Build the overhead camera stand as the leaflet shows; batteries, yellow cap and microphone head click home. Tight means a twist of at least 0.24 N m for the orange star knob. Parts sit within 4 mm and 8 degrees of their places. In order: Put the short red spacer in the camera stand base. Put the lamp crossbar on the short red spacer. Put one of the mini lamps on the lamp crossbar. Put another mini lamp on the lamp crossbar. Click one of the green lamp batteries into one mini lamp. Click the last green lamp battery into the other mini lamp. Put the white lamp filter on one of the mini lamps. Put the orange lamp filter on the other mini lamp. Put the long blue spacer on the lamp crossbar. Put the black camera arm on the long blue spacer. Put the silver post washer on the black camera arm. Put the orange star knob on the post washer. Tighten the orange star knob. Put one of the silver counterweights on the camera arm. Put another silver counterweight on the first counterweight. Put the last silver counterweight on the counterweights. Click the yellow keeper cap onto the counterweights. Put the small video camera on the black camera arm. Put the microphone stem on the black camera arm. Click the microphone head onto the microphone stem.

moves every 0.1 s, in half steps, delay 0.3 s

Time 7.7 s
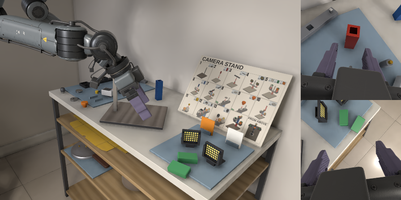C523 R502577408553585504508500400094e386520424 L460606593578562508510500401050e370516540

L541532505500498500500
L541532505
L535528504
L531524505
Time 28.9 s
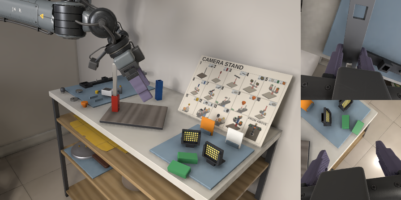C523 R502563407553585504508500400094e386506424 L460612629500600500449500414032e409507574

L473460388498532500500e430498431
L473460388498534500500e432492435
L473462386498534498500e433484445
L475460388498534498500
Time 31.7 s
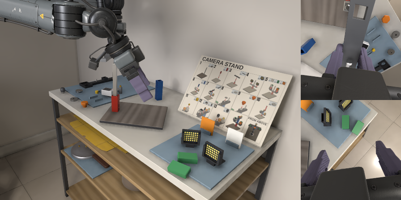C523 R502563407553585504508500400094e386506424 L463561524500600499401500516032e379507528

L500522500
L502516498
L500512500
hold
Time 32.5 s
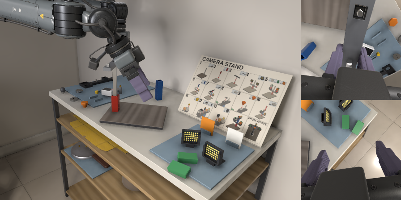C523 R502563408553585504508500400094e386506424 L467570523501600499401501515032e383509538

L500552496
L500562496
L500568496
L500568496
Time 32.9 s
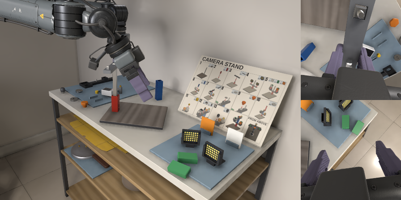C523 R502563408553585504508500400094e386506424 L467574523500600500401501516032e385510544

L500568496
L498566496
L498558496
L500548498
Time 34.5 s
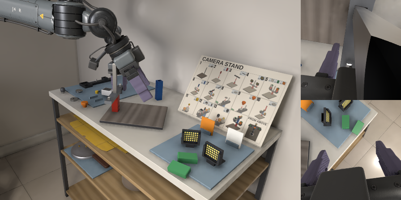C523 R502563407553585504508500400094e386506424 L467606522500600500401500516045e402510566

L500452504498496498500e465498490
L501444508496486496500
L502456520491470493500
L508474531489454489500
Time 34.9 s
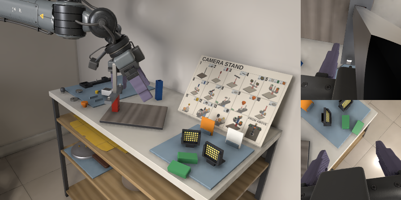C523 R502563407553585504508500400094e386506424 L467602522500600499401500515045e401509566

L508482539486444487500
L510482539484442486500
L510482539484442486500
L510482539486442485500
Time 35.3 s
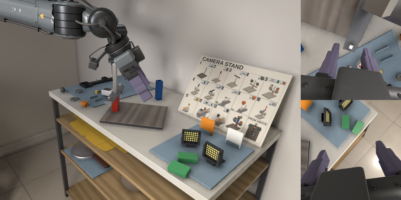C523 R502563407553585504508500400094e386506424 L468593527506600494400505494045e389508563

L510482539486444485500
L511482541486444485500e457486461
L511482541484442486500
L511480541484442486500
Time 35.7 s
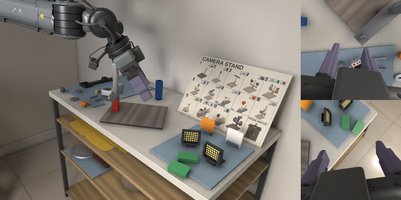C523 R502563408553585504508500400094e386506424 L470589535521597488414512450045e378505559

L509480543486444485500
L509480543486444485500
L509482541486444485500
L508484539486448487500
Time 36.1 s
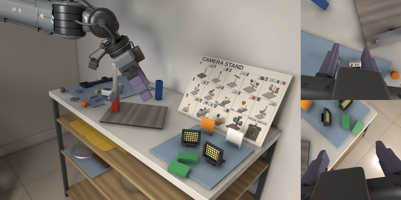C523 R502563407553585504508500400094e386506424 L472585543534593489441512420045e370502550

L508484535489454489500
L505488530491464491500
L502492520493474493500
L501494512496484496500
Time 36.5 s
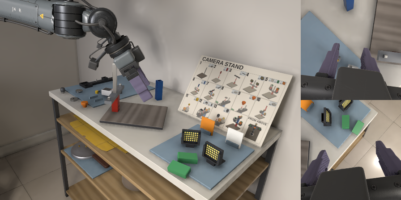C523 R502563407553585504508500400094e386506424 L475581554548588497485505401045e366500540

L501498506498492498500
hold
L500500500
hold
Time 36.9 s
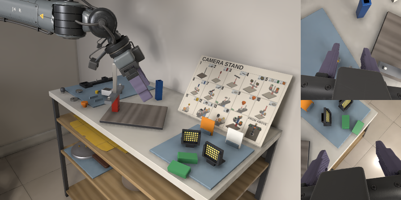C523 R502563407553585504508500400094e386506424 L475578558552585503506500400045e366500534

B500500501
B500500507
B500500517
B500500530
B500500541
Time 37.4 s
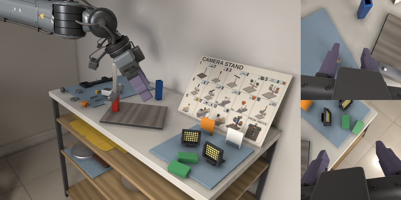C523 R502563408553585504508500400094e386506424 L475578559553585504508500400045e366500534

B501499552
B501499560
B500500567
B500500572
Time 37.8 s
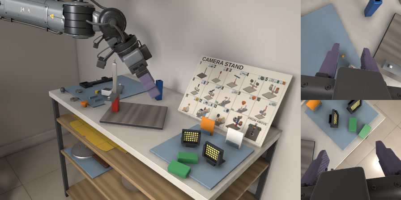C523 R508563416552585508516500401094e391506423 L468578564552585508516500401045e361500530

B501499575
B501499575
B501500574
B501500571
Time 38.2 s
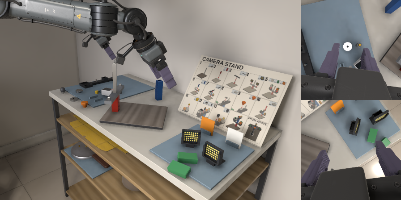C523 R518563437550585519536500407094e403506420 L450578575549585518536500407045e352500519

B500500566
B500500558
B500499549
B501499539
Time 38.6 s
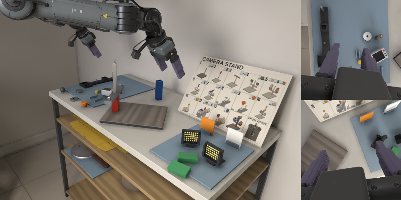C523 R525563463544585529556500417094e417506420 L428578582544585529556500417045e344500506

B501500527
B500500515
L500500500
hold
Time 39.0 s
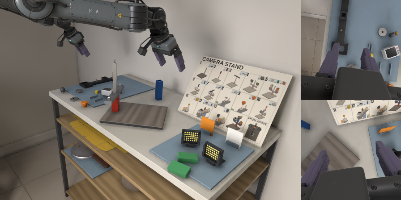C523 R526563480539585535567500426094e426506422 L413578583540585535567500426045e341500495

hold
hold
hold
R505510489498506504460
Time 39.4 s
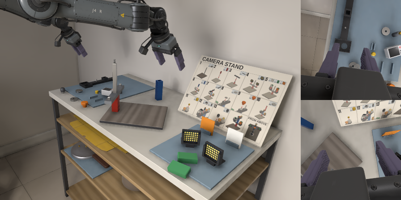C523 R526563484538585537570500429094e427506423 L409578583538585537570500428045e341500493

R509520475497514508460
R517536456496522515460
R523550439494530519500
R530562424491538525500
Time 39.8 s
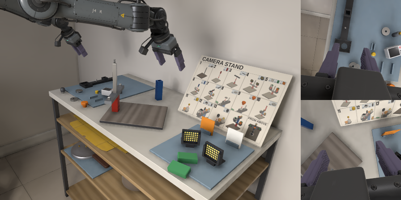C523 R527564483538585536569500427094e427506423 L409578583538585537570500428045e341500493

R532570414489544529460
R534572410489548529460
R534572410487548530473
R530568414487546530500
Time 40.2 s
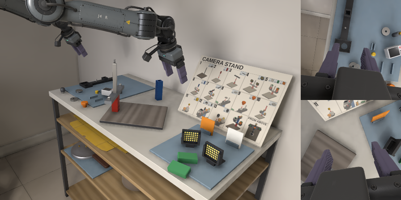C523 R532575471531592524550505414071e432509428 L409578583538585537570500429045e341500493

R529562418489542527500
R524554431493536523500
R520542445492528517500
R514528464493520513500
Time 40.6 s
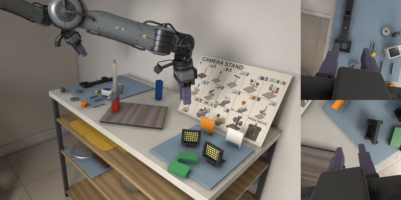C523 R538589453517598509520506402030e445513433 L409578583538585537570500429045e341500493

R507518477497512508500
R503508490498506504500
R500502496
R500500500
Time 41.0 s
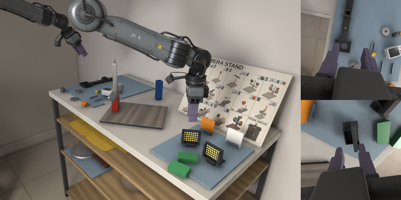C523 R543601439502600501493501400030e458514434 L409578583538585537570500429045e341500493

hold
R500502500
R500512500
R500526500500500498500
R502538498
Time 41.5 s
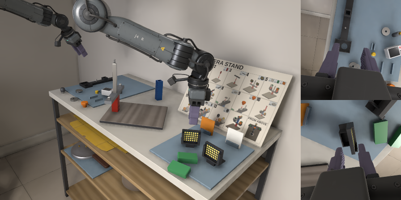C523 R544602438500600500490500401030e460514434 L409578583538585537570500429045e341500493

R500544498
R500540500
R500532502
R500524500
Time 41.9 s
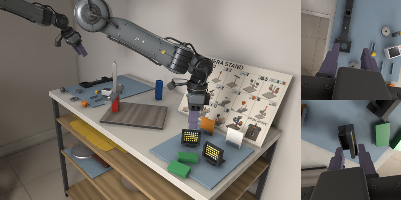C523 R544607437500600500490500401030e462514433 L409578583538585537570500429045e341500493

R500518500
hold
hold
R500500500500500500470
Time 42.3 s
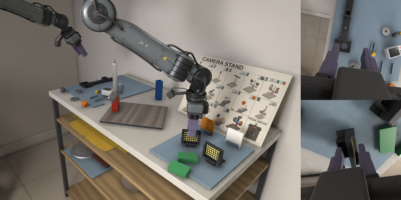C523 R544614437500600500490500401030e466514432 L409578583538585537570500429045e341500493

hold
hold
hold
hold
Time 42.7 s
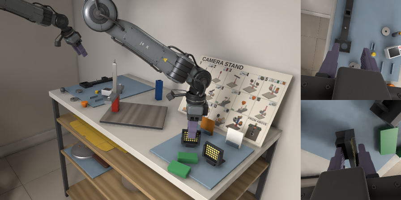C523 R544616437500600500490500401030e467514432 L409578583538585537570500429045e341500493

hold
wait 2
R500484500
R498468502500498500500
R483458510500488500500
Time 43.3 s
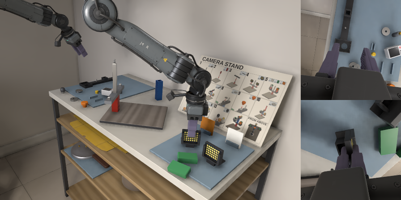C523 R544616437500600500490500400009e467514432 L409578583538585537570500429045e341500493

R460454523500478500500
R432456538500462500500
R411462550500450500500
R400466558500444502500
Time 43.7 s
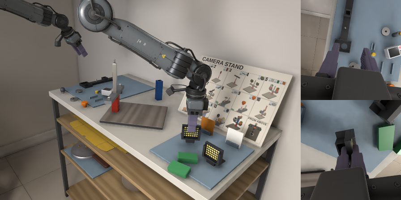C523 R543610438501600500494500400009e462514432 L409578583538585537570500429045e341500493

R398466560500444502500
R400466558500444502500
R400466558500442502500
R400466560500442500500
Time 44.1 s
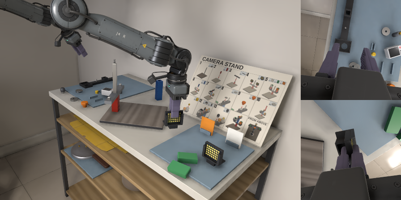C523 R525601448501600500528499404009e444512427 L409578583538585537570500429045e341500493

R400466560500442500500
R400466558500442502500
R400466558502442502500
R402468557502444502500
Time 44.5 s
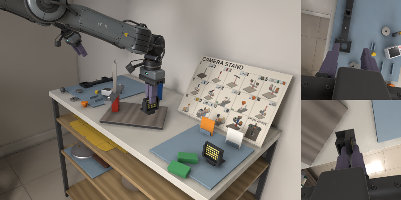C523 R506594460501600499561499421009e434506414 L409578583538585537570500429045e341500493

R407470553500448502500
R423474545500456502500
R440484535500466502500
R464502520500480502500
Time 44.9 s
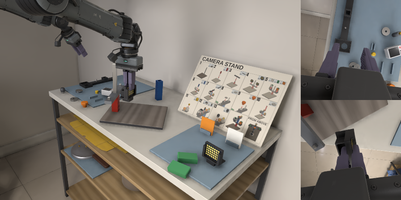C523 R481585474501600500591499459009e441501399 L409578583538585537570500429045e341500493

R485516508500492500500
R496514500
R500506500500500500500
hold
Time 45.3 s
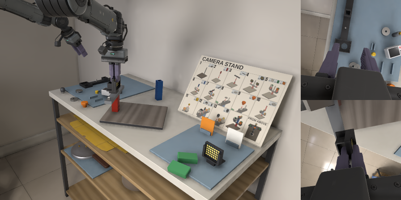C523 R469581481500600500598500483009e452502396 L409578583538585537570500429045e341500493

hold
hold
R496500500
R492502501
